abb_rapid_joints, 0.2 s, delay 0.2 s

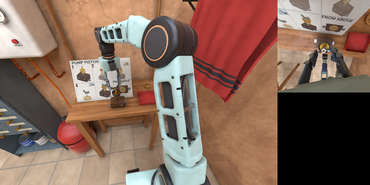R joints -4 28 28 77 -13 79 -171, 523 209 176, -1 0 -100, 39 -92 0, 52. Torso joints 233. Base. Camera 4 124 557, 75 -10 -66, -13 -99 0
MoveAbsJ [-4.1,27.9,28.2,76.5,-12.8,79.0,-171.0], vmax, fine, tool0;
g_MoveTo 51.9;
Set_torso [232.7];
Set_base [0.0,0.0,0.0];

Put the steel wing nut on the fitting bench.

MoveAbsJ [-10.2,29.2,29.1,77.6,-13.9,77.1,-163.6], vmax, fine, tool0;
g_MoveTo 44.0;
